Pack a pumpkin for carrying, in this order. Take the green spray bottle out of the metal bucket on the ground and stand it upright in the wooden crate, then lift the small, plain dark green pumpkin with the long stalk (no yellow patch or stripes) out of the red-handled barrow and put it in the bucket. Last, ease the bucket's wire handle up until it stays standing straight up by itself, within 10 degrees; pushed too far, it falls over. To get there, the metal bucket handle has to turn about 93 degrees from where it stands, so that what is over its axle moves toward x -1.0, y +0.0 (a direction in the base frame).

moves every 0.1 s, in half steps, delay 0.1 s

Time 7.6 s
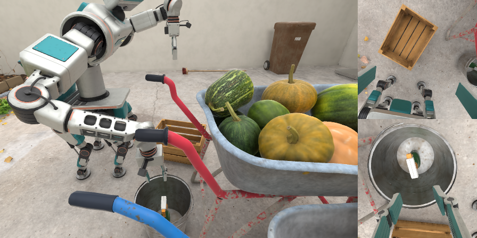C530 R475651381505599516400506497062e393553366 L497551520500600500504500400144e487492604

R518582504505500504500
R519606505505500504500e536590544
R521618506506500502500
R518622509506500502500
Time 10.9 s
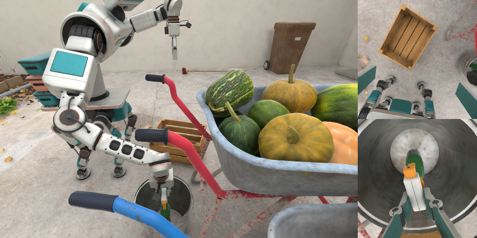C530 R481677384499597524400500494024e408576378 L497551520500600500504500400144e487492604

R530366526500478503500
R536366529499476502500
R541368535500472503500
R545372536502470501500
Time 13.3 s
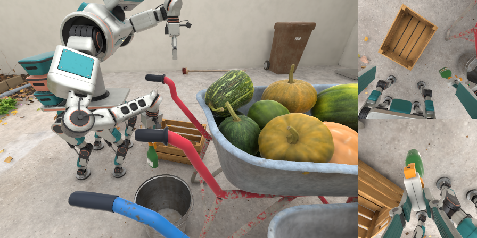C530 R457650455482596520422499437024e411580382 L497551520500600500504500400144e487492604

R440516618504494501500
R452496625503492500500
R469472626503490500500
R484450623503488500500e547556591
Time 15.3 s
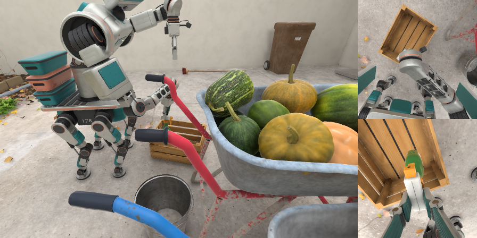C530 R477662533477597512454500411024e444602456 L497551520500600500504500400144e487492604

R535618510497496498500
R526604506
R517582501500498497500
R510562497
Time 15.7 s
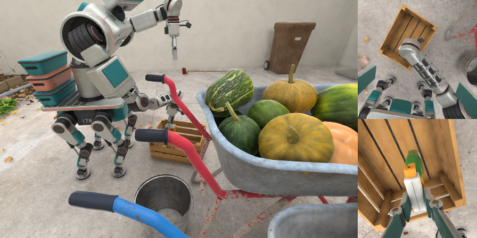C530 R484682536477597510456499410024e447599465 L497551520500600500504500400144e487492604

R505544497
R501532498
R501522498
R501516498
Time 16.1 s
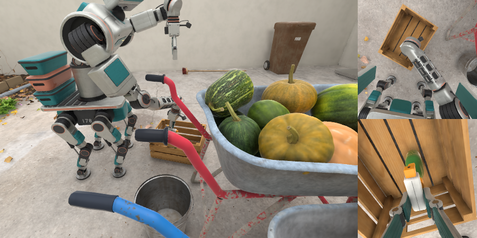C530 R485692536478597511457500410024e449597469 L497551520500600500504500400144e487492604

R501508498
hold
hold
hold
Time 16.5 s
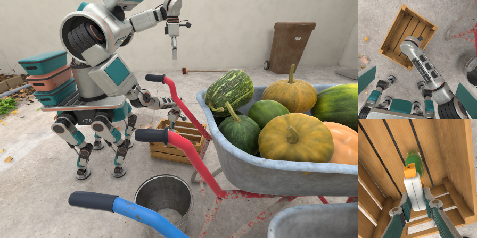C530 R485693536477597510457499410024e449596471 L497551520500600500504500400144e487492604

hold
R500510497501500498522
hold
hold
hold
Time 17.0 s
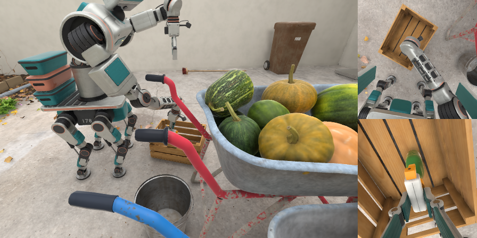C530 R485694536478597510457500410035e449596471 L497552520500600500504500400144e487492604

hold
hold
hold
hold
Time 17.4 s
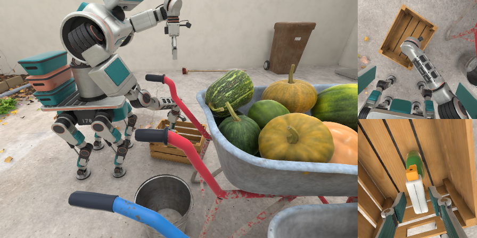C530 R485694536478597511457500410046e449597470 L497551520500600500504500400144e487492604

hold
hold
hold
hold
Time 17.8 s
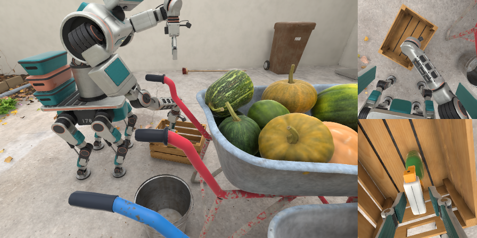C530 R485694536478597511457500410046e449597470 L497551520500600500504500400144e487492604

hold
hold
hold
R501486498
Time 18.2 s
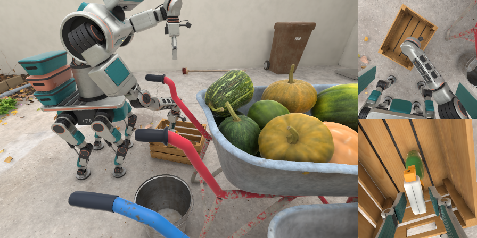C530 R485694536478597511457500410046e449597470 L497551520500600500504500400144e487492604

R500466497
R499434492
R497408482500498497500
R494392459499498494500
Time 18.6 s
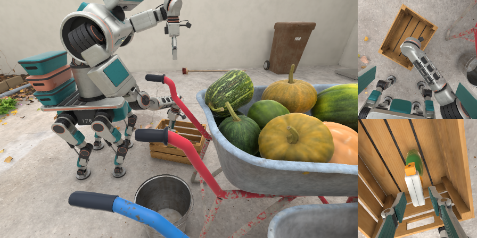C530 R485687535479597511457501410046e448598467 L497551520500600500504500400144e487492604

R491388437500496490500
R487402410501496486500
R485422391501494483500
R480450374499494482500
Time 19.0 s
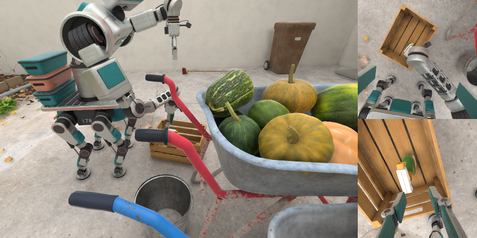C530 R483669524486598512459505409046e443602451 L497551520500600500504500400144e487492604

R479470366499492479500
R480488361499492479500
R481496360500492477500
R485498358499492479500
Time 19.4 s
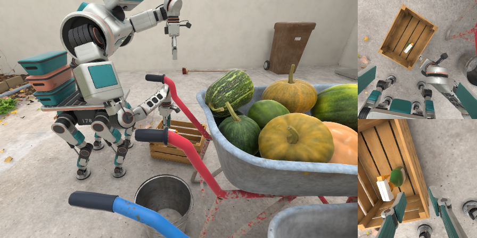C530 R480663501499599512464510407046e434603428 L497551520500600500504500400144e487492604

R488494358499492479500
R495486358499492479500e441442369
R501478360499492482500e444430374
R510468365498490483500
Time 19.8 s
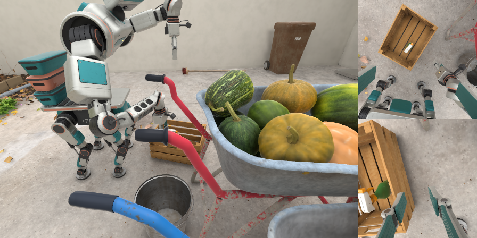C530 R478662477511599512469515406046e423595403 L497551520500600500504500400144e487492604

R518456368500490484500
R527444376498490486500
R534432384497490490500
R544420397496490492500
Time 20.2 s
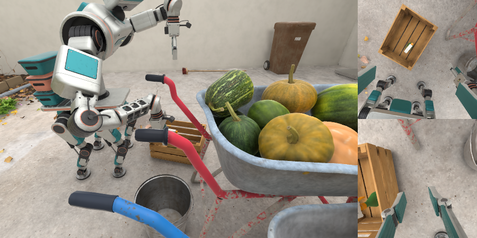C530 R482654454520597512476517404046e417580383 L497551520500600500504500400144e487492604

R549410406494490495500
R552400416491492495500
R553392427491492495500
R551386436488492496500
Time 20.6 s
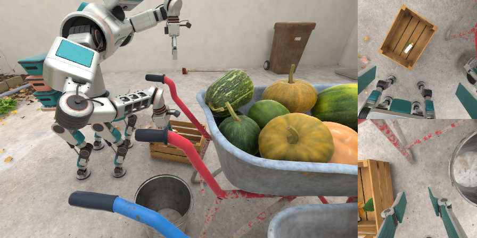C530 R490638438523597510483514403046e419562371 L497551520500600500504500400144e487492604

R552382447485492496500
R552378454482494496500
R551374461482494496500
R550372469481494498500
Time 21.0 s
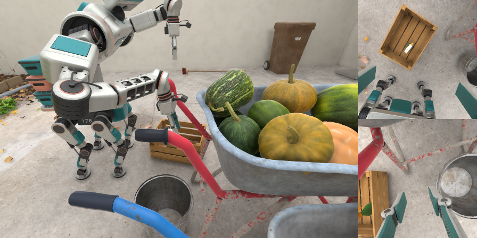C530 R499618429525597503487506401046e424550366 L497551520500600500504500400144e487492604

R550372473480494497500
R550372479480494497500
R551372477478494495500
R553370475478494495500
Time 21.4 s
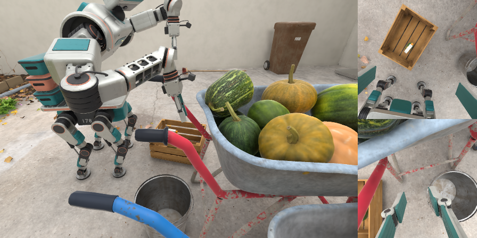C530 R507595424527596493491495401046e432546367 L497551520500600500504500400144e487492604

R555372472478494493500
R557374466479494491500
R561378459477494490500
R564386449478494485500
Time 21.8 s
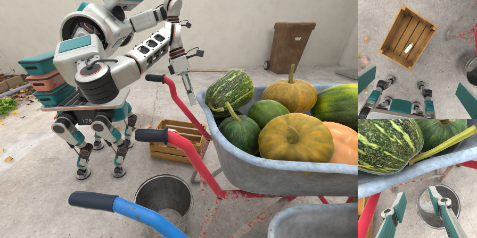C530 R517573419532593482494483402046e444540370 L497551520500600500504500400144e487492604

R569396439478492483500
R573420430481492479500e514504508
R577446429483492479500e508528512
R573492433487494484500
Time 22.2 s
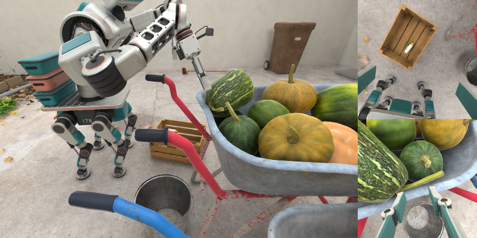C530 R529556409542587473496471404046e449535371 L497551520500600500504500400144e487492604

R565528444492496488500
R550546460
R534544476
R519528489
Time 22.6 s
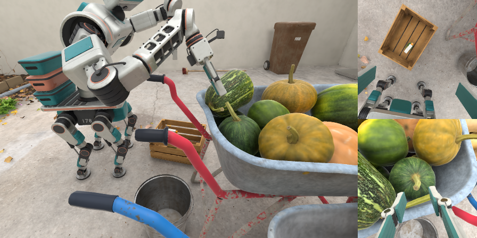C530 R540560400547583470497468405046e450544374 L497551520500600500504500400144e487492604

R508514496498500499500
hold
hold
hold
R505512497
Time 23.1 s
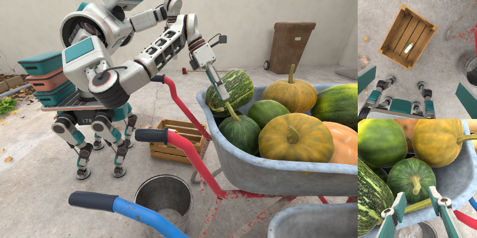C530 R541562399548582469497467406046e449547375 L497551520500600500504500400144e487492604

R513524490
R526548483
R533562478
R535564479
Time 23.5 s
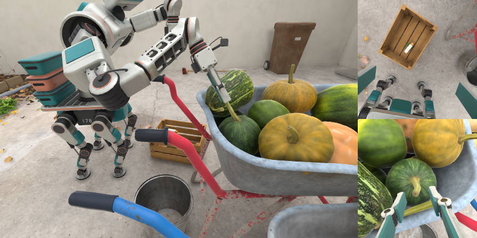C530 R544566397548582469497467406046e449549375 L497551520500600500504500400144e487492604

R529554480
R524540483
R518534487
R516528490
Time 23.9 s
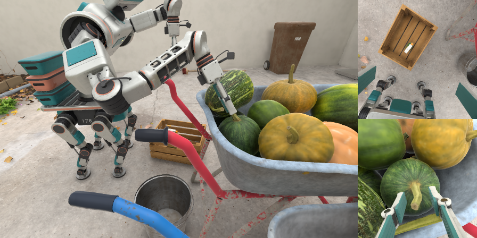C530 R549576394548583470497467406046e449554377 L497551520500600500504500400144e487492604

R513522493
R508514496
hold
hold
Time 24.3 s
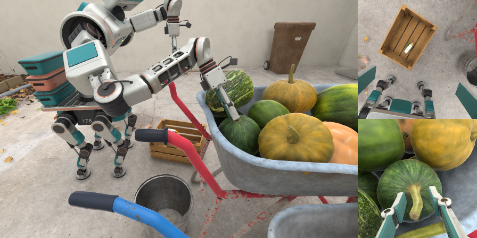C530 R551580392548582470497467406046e449555378 L497551520500600500504500400144e487492604

R500502500500500500460
R500500500500500500460
R500500500500500500460
hold
R500500500500500500467
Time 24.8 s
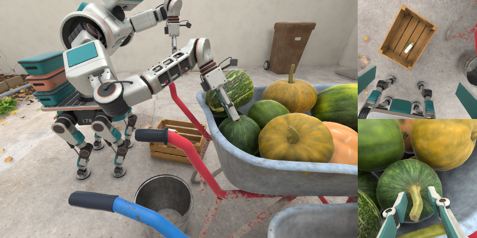C530 R551580392548582469497467406032e449555378 L497551520500600500504500400144e487492604

hold
hold
hold
hold
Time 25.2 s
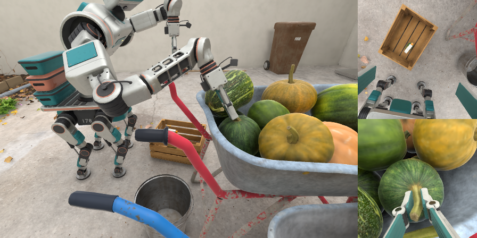C530 R551580393548583472498469405015e448555378 L497551520500600500504500400144e487492604

hold
R501494496
R502488494496504502500
R507484488502502507500
R512478482510498513500
R518476474518494519500
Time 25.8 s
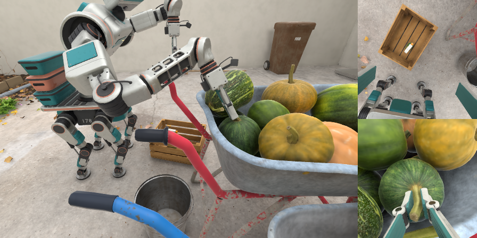C530 R552580393547584474499470405015e449555378 L497551520500600500504500400144e487492604

R522474469521492522500
R525474469522492520500
R527476463528490522500
R526478467527492521500
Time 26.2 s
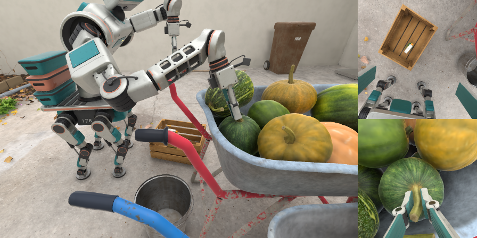C530 R554579389536592485508481402015e455551380 L497551520500600500504500400144e487492604

R522480472523494519500
R520482475517496514500
R515484481510498510500
R509482495499498504500
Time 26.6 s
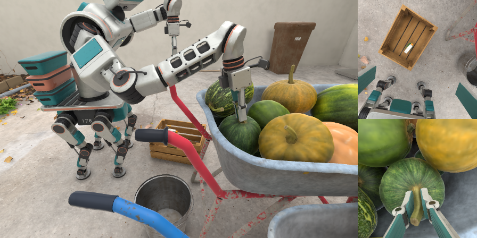C530 R557578386526597500514496401015e462547384 L497551520500600500504500400144e487492604

R506478505487502500500
R504474514480504499500
R503472522472506496500
R499468527469506494500
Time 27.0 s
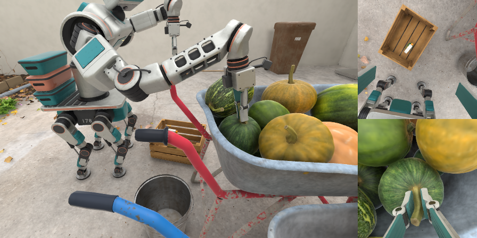C530 R558578386523597498515495401015e465546386 L497551520500600500504500400144e487492604

R498466529468506492500
R496462525471504492500
R494458523474506494500
R494454518479506494500
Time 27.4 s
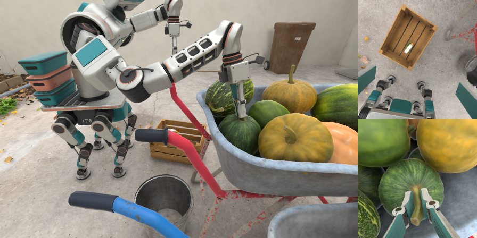C530 R558576390525595481512478403015e465547386 L497551520500600500504500400144e487492604

R493450512485506493500
R491450505494504495500
R490450500499504494500
R491450493504504495500e499486492
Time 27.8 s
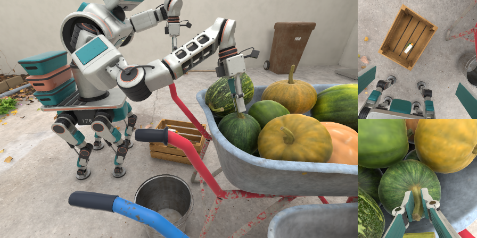C530 R557572393527592473509469405016e466545386 L497551520500600500504500400144e487492604

R490452490507504495500
R489448494507502498500
R493458499502502497500
hold
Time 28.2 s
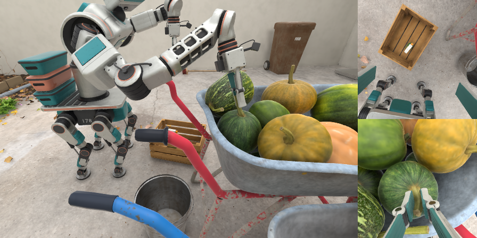C530 R556566391529593477507474404015e465544385 L497552520500600500504500400144e487492604

hold
hold
R497476498504500498500
R498460493507502498500
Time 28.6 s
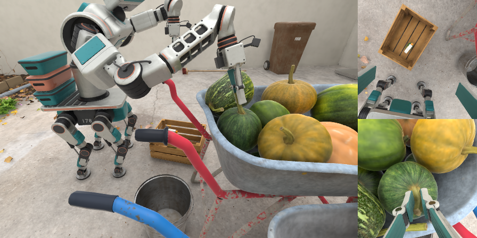C530 R556564391529593477507474404015e465543385 L497552520500600500504500400144e487492604

R503450492509502502500
R509450495508502506500
R520454498504500514500
R527456501505500519500e554446545
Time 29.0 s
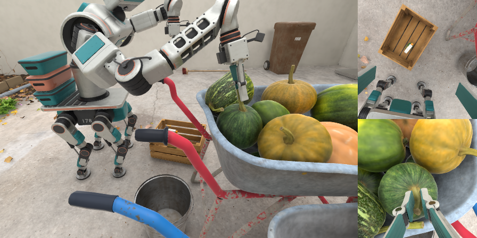C530 R557559389527594480506478403015e467539385 L497551520500600500504500400144e487492604

R532454502507498523500e560428553
R532454505507498523500e560422560
R527452508506498518500e547424553
R520446511506500512500e533430539
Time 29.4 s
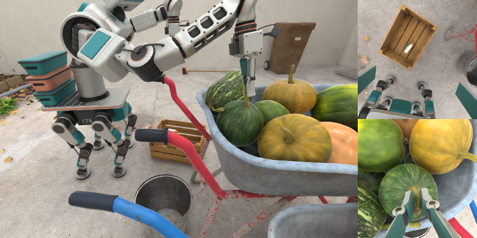C530 R562555388515597482509481402015e477529393 L497552520500600500504500400144e487492603

R508438509504500501500e510446513
R501456506503500492500e493472489
R500478500503498490500
hold
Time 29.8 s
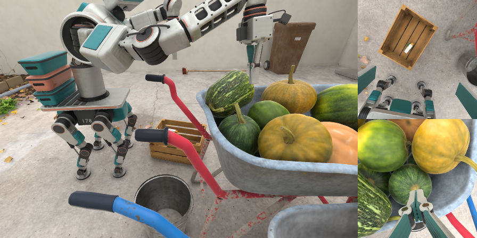C530 R564546390513598484510483402000e481519397 L497552520500600500504500400144e487492604

R496486502
hold
R500500500
hold
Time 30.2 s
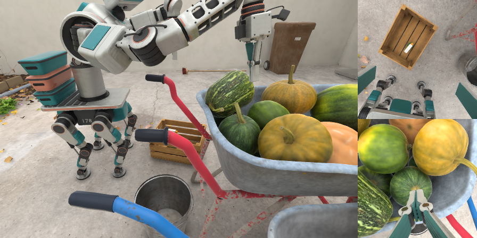C530 R564544390516598486510484402000e479520395 L497552520500600500504500400144e487493604

R500494500498500499500
R500498500
hold
hold
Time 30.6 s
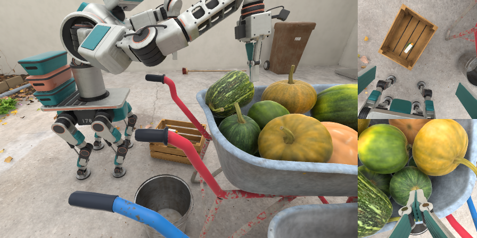C530 R564544390516598485510483402000e479520395 L497552520500600500504500400144e487492604

R493508499502500497540 L500500500
R482520496504500495540
R465540493507500488540
R449550490511500483532
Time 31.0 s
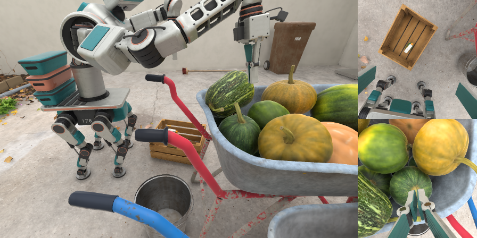C530 R563546390517597486510484402013e477522393 L497552520500600500504500400144e487493604

R437558489515500478500
R435560489515500478500
R448550492511500483500
R462534493509500489500
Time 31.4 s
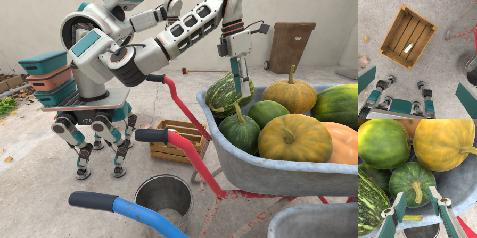C530 R554555388528596492508489401045e462533379 L497552520500600500504500400144e487493604

R481516498
hold
hold
hold
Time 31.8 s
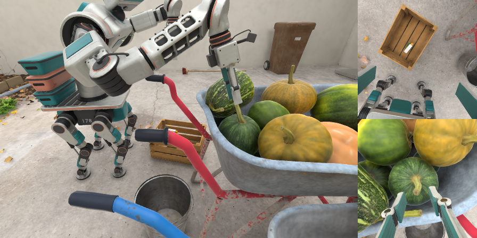C530 R549560387533594495508492401045e453536374 L497552520500600500504500400144e487493604

R504510498
R510526497498500499500
R518550497
R524566496
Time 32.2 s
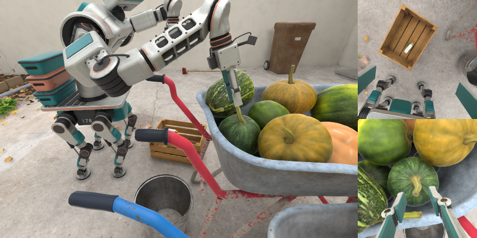C530 R550562387533594495508492401045e453537374 L497552520500600500504500400144e487492604

R524566496500500497500
R521556496
R517542495
R514534498
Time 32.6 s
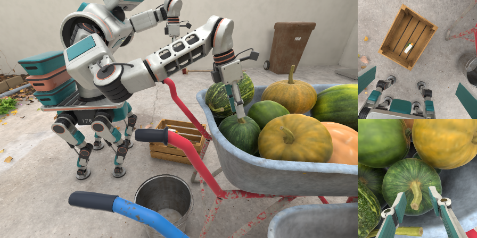C530 R553573386534594495508492401045e454542376 L497552520500600500504500400144e487493604

R511530499
R508526499498500499500
hold
R503508500
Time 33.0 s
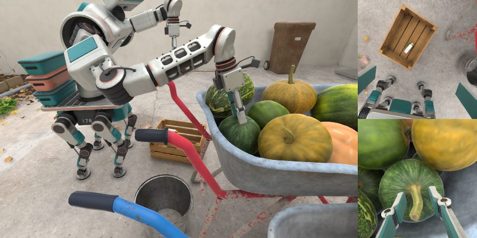C530 R555578386534594495508492401045e454544377 L497552520500600500504500400144e487492604

hold
R501504498500500500460
R501504498500502500460
R501504498500502500460
R501502498497502500465
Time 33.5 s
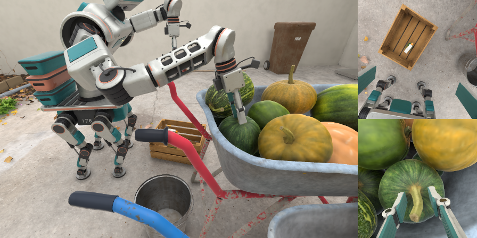C530 R555579386535594495508492401035e454545377 L497552520500600500504500400144e487493604

R500500497497500500500
hold
hold
hold
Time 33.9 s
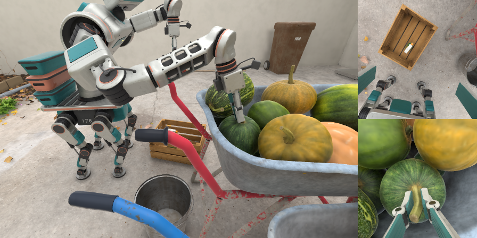C530 R556579387534594497509494401015e454545377 L497552520500600500504500400144e487492604

R501492496
R500486497
R499480504484504498500
R498476512477504497500
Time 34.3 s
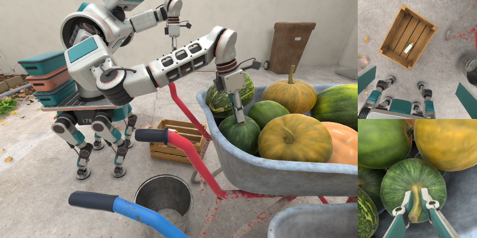C530 R556579387534594498509494401015e454545377 L497552520500600500504500400144e487493604

R497472520469504494500
R494470523468502492500
R489464524470502489500
R485460522472502488500
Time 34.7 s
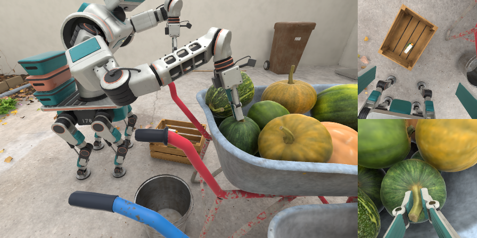C530 R556579390535592483508479403015e456545378 L497552520500600500504500400144e487492604

R485458519475502490500
R488458516479502491500
R493456509488502496500
R493446505
